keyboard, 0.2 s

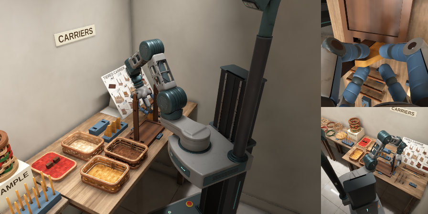R -51 757 1316, 39 90 -20, -24 31 92, 29, tips 0 -24 157, 23 0 157, 0 24 157, -24 0 157. Base. Camera 1646, 1 49 87, 100 -2 0

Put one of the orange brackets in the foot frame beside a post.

> a21 r19 s1 z8 index 1 0 0
